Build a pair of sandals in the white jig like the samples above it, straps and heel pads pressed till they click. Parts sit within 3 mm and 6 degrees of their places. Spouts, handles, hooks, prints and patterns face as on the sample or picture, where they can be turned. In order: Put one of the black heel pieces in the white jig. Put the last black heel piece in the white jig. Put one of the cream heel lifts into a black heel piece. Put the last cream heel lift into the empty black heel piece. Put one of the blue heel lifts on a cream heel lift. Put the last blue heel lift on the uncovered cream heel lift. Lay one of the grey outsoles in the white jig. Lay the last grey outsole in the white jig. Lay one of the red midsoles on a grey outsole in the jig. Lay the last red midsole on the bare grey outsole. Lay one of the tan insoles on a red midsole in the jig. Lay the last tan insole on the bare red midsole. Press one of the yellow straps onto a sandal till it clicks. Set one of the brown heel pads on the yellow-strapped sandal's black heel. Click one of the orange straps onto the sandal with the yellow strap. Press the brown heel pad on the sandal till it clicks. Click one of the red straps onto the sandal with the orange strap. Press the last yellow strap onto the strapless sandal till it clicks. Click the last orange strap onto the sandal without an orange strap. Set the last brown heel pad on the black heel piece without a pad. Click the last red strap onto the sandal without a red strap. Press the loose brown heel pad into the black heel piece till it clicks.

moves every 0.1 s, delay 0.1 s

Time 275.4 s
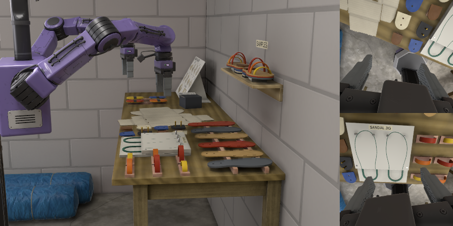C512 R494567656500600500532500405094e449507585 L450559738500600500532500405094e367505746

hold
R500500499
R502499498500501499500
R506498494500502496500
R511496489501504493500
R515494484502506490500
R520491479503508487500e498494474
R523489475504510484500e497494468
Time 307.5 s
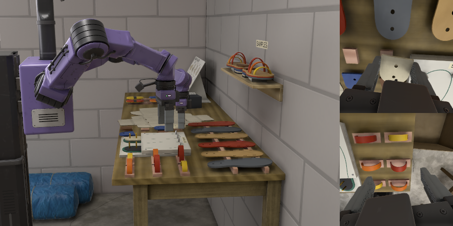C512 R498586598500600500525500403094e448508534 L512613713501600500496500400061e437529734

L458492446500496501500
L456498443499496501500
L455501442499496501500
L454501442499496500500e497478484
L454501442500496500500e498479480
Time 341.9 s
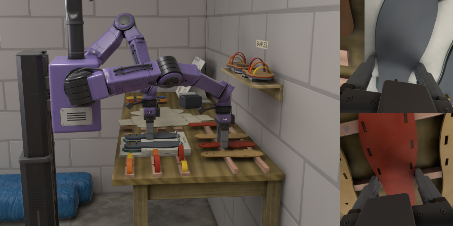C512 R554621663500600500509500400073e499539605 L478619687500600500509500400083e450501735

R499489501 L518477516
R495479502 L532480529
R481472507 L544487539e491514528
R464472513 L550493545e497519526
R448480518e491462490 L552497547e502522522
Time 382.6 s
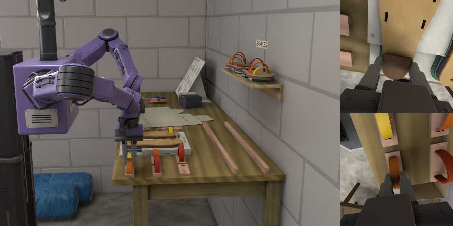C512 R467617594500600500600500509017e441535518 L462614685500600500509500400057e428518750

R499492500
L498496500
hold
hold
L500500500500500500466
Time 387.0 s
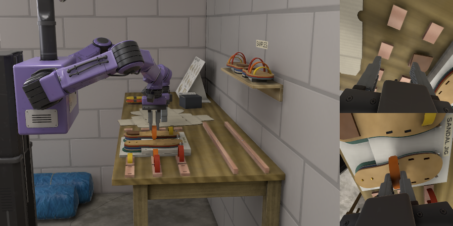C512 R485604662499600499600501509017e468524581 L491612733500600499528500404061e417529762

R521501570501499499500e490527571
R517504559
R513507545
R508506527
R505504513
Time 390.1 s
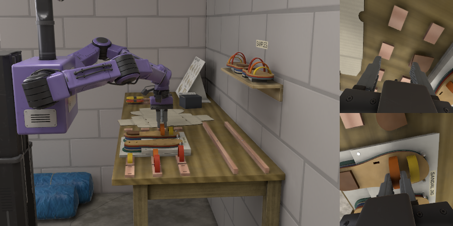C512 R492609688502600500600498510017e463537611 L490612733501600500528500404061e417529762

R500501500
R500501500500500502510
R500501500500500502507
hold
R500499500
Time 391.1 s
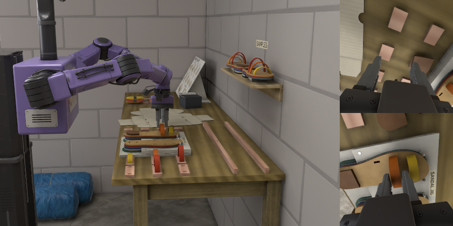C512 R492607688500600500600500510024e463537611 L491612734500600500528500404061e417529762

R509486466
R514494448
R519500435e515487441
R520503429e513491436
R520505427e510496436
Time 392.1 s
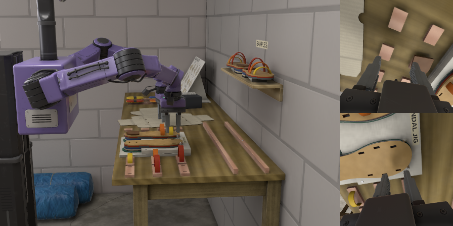C512 R505604647500600500600500509030e470529573 L491612734500600500528500404061e417529762

R516510440e492506456
R513510454
R507509472 L500500500
hold
hold
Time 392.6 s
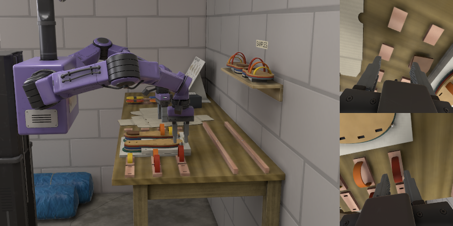C512 R511608625500600500600500509030e468532557 L491612733500600500528500404061e417529762

hold
hold
R500507500
R500513500
R499516500
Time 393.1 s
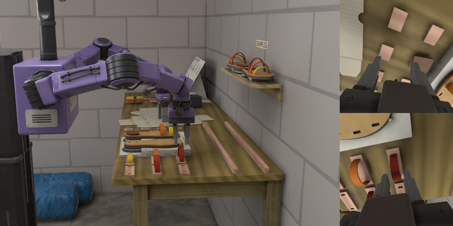C512 R512609624500600500600500509030e468532556 L491612734500600500528500404061e417529762

R500514500
R500510500
hold
hold
R500501500
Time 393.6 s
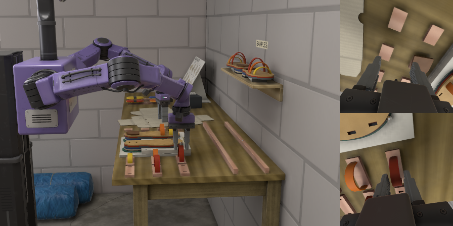C512 R512614624500600500600500509030e468534557 L491612734500600500528500404061e417529762

R500501500501500500470
hold
hold
R500500500500500500500
hold
hold
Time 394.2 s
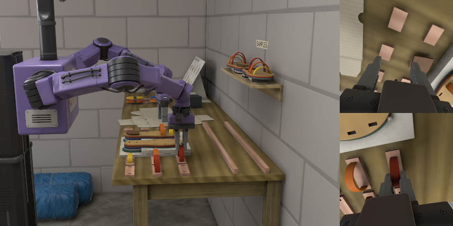C512 R512614624500600500600500509017e468534556 L491612734500600500528500404061e417529762

R500493500
R499486500
R498477503e497490499
R495472509e498488503
R488471526e500485515
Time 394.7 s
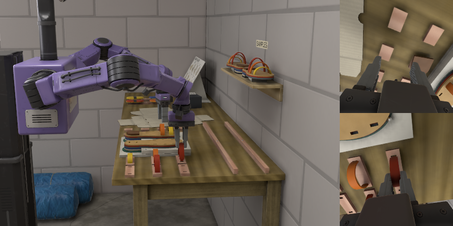C512 R511611624500600500600500509017e468532556 L491612734500600500528500404061e417529762

R480471545e503485528
R474475559
R470478567
R469480570
R469482570e499489554
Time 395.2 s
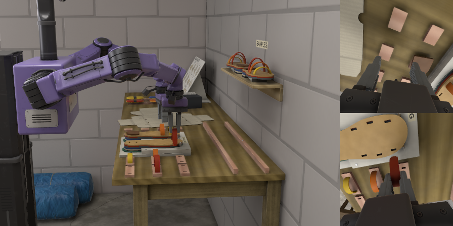C512 R504600640500600500600500509017e468526567 L491612734500600500528500404061e417529762

R469482570e497492556
R469482570e494495557
R469482570e490496559
R469485569e487499559
R471500563e487507556
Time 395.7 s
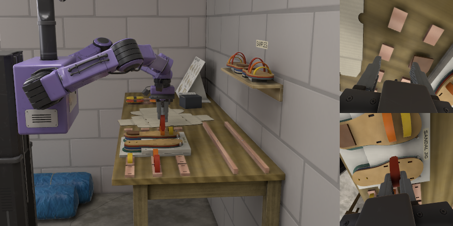C512 R492593667500600500600500509017e466523589 L491612734500600500528500404061e417529762

R475516555e489515550
R483531537e494519535
R491535521e499520521
R497528508
hold
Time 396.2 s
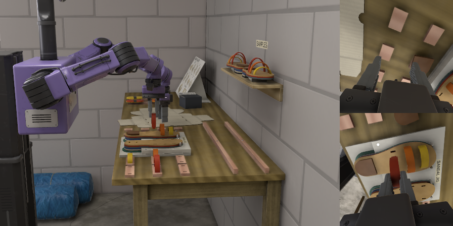C512 R482598687500600499600500509017e462527607 L491612734500600500528500404061e417529762

hold
hold
hold
R500500499
R500500499
R500503499500499500500
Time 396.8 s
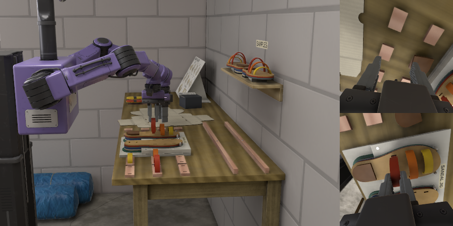C512 R482602687500600500600500509017e463530607 L491612734500600500528500404061e417529762

R500506499
R500508500
R500509500
R500508500
R500508500
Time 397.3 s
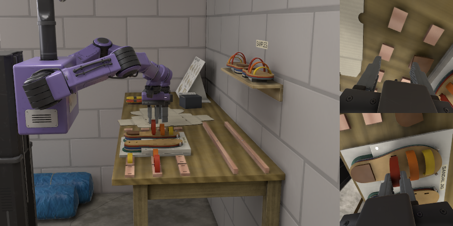C512 R482604687500600500600500510017e463531607 L491612734500600500528500404061e417529762

R499512500
R499516500
R500517500
R500517500
hold
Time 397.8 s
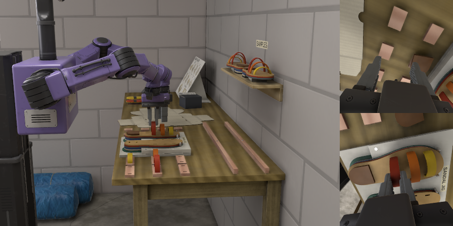C512 R482606687501600500600499510017e463531608 L491612733500600500528500404061e417529762

hold
R500509500
R500503500
R500501500
R500500500500500501510
R500500500500500501507
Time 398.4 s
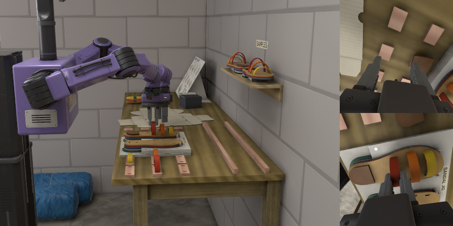C512 R482606687501600500600499510017e463531608 L491612733500600500527500404061e417529762

hold
hold
R500498499
R500493499
R500486499
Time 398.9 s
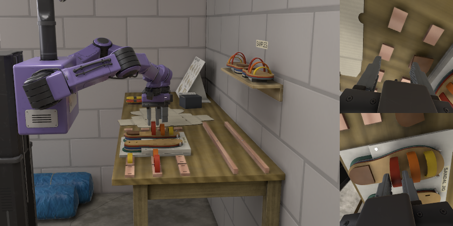C512 R482606687500600500600500510024e463531608 L491612734500600500528500404061e417529762

R498480495e501491492
R496480488 L500501497
R491487471 L501504482
R487497455500499500506 L503509465
R484506442e509482445 L504514452501501500500
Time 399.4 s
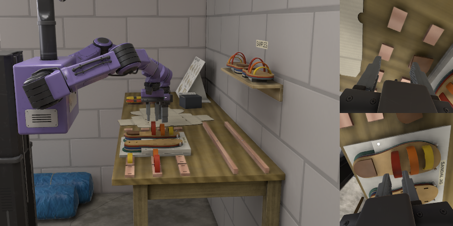C512 R481600684500600500600500510024e463527604 L491613733500600500528500404061e418529761

R482511436e507485441 L504516448
R481514434e505489440 L502513461
R480514435e501491440
R479515435e498494441 L500503491499500500500
R479515435e495496442
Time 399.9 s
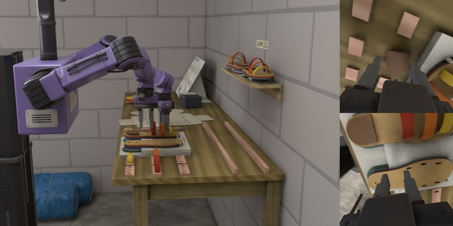C512 R476603660500600500599500510030e466521581 L493617717500600501527501404061e428526754

R480515434e492498442
R480516434e489500442
R480516434e485503441
R480516437e482505443
R483516447e484508452
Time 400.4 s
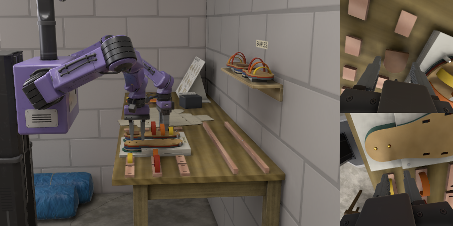C512 R469609635500600500599500511030e464520558 L493618716500600500527500404061e428526754

R487516460
R492513475
hold
hold
hold
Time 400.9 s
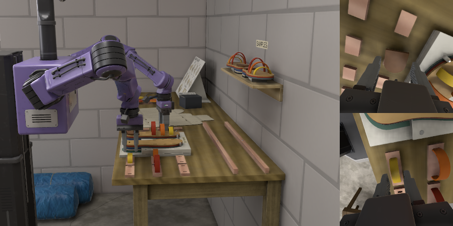C512 R464614620500600500599500510030e460523544 L493618716500600500527500404061e428526754

hold
hold
R500507500
R499513500500501500500
R499516500
R499514500
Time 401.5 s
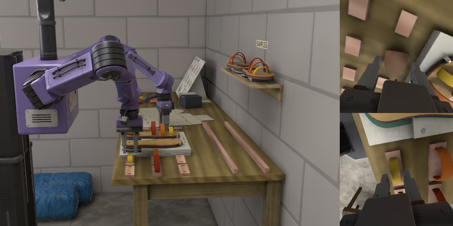C512 R464616620500600500599500510030e460523545 L493618716500600500527500404061e428526754

R500509500
R500506500
hold
hold
R500500500
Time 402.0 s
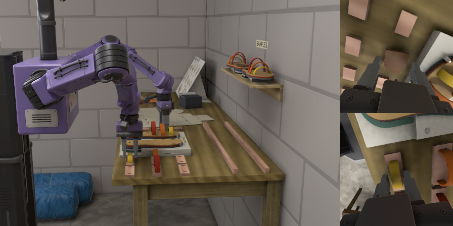C512 R464620620500600500600500510030e461525546 L493618716500600500527500404061e428526754

R500500500500500500470
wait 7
R499499500
hold
hold
hold
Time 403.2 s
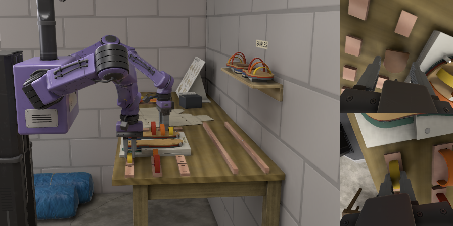C512 R464620620500600500600500510017e461525546 L493618716500600500527500404061e428526754

R500494500
R500487500
R500478500e492490495
R501472502e492490496
R512468511
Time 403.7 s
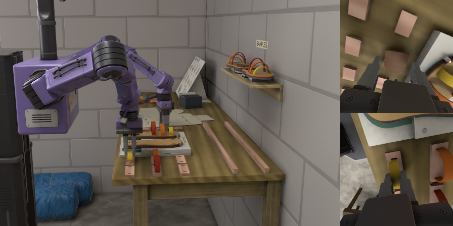C512 R464616620500600500600500510017e460523545 L493618716500600500527500404061e428526754

R524468521
R536476532
R544486539e516500537
R548494543e520507542
R550498544e520512544
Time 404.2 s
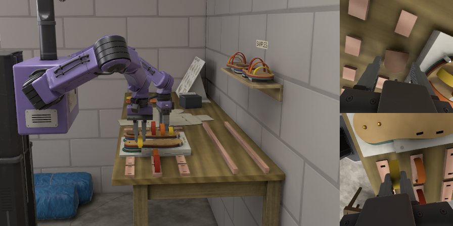C512 R475606630499600499600501510017e461519552 L493618716500600500527500404061e428526754

R551499544e518513546
R551500544e516516547
R551501544e514518549
R549502543e512521549
R541506536e509521543
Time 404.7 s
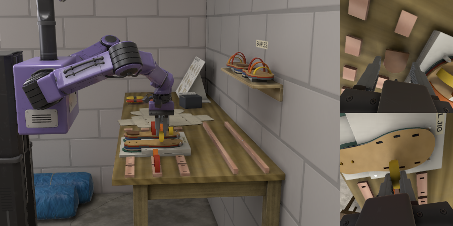C512 R494606647499600499600501510017e468524570 L493618716500600500527500404061e428526754

R531509527e506519533
R519509516e503513520
Re502508510
hold
R501501500500500499500
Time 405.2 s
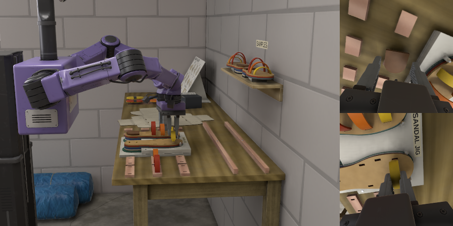C512 R504608656500600500600501510017e470531582 L493618716500600500527500404061e428526754

R500500500
hold
R500500500
R500503499
R500506499
R500509499
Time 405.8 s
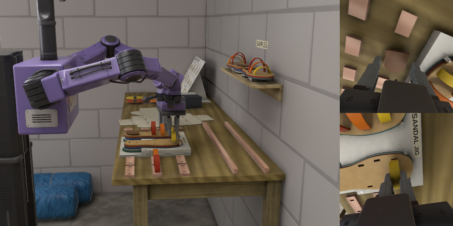C512 R504609656500600500600500510017e470531582 L493618716500600500527500404061e428526754

R500510499
R500509500
R500508500
R500513500
R500518500
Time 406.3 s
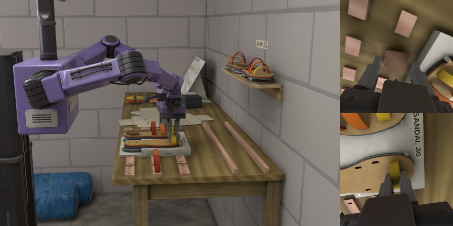C512 R504612656500600500600500510017e470532583 L493618716500600500527500404061e428526754

R500520500
hold
hold
hold
hold
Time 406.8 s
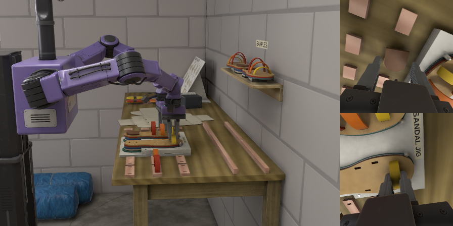C512 R504612656501600500600499510017e471533583 L492617716500600500527500404061e428526754

R500510500
R500503500
R500501500e500500498
R500500500500500500510e501502498
R500500500500500500507e501502499
hold
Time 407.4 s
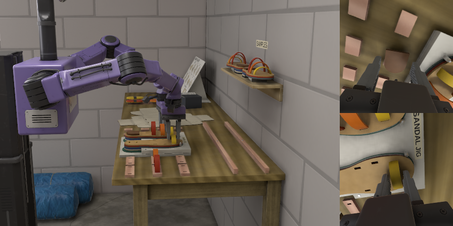C512 R504613656500600500600500510026e470533583 L493618716500600500527500404061e428526754

hold
R499498500
R499493500
R499486499
R498481495
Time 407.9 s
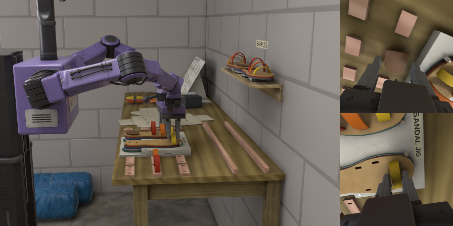C512 R504611656500600500600500510024e471533583 L493618716500600500527500404061e428526754

R494480488500500500506
R487486474
R479494460e494487457
R474502448e492489447
R471507443e489492442
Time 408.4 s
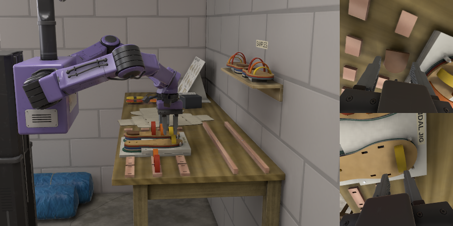C512 R500606648501600500600499510030e469527575 L493618716500600500527500404061e428526754

R470509441e486495443
R470510443e483497445
R475511452e484500454
R480511463e487502466
R488509477e493504480
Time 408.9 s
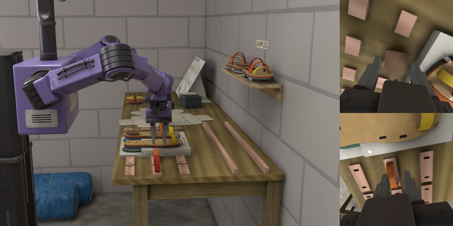C512 R490609626501600500600499510030e464525553 L493618716500600500527500404061e428526754

hold
R497503496
hold
hold
hold
R500507500500501500500
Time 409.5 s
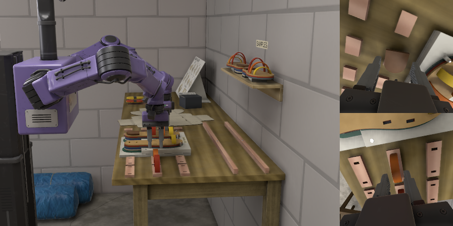C512 R488611622500600500600500510030e463526548 L493618716500600500527500404061e428526754

R500513500
R500516500
R500514500
R500510500
hold
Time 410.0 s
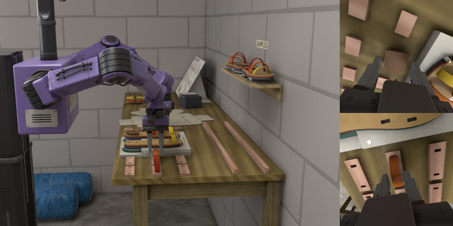C512 R488616622500600500600500509030e463527549 L493618716500600500527500404061e428526754

hold
hold
R500500500500500500470
hold
hold
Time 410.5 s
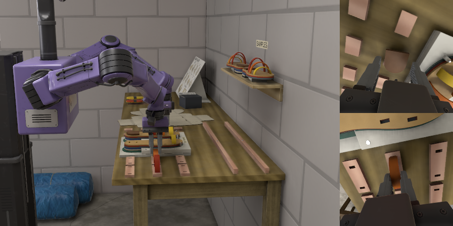C512 R488617622500600500600500509017e464528549 L493618716500600500527500404061e428526754

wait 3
R500494499
R500487499
R500478500
R500472503
R503470517e500488511
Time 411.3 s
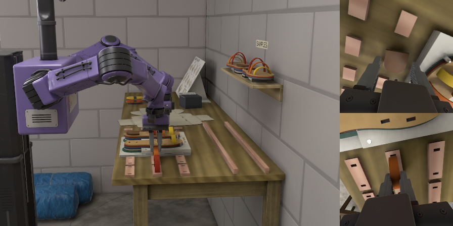C512 R488614622500600500600500509017e463526548 L493618716500600500527500404061e428526754

R507470532e506489527
R511478549e513493543
R514487558e516498554
R514495564500499500500e516503560
R514500564e513508560
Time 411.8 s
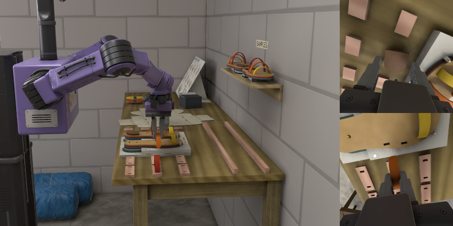C512 R490604634500600499600500509017e465522559 L493618716500600500527500404061e428526754

R512504554e510510552
R509506542e507512540
R505506526e504508524
hold
hold
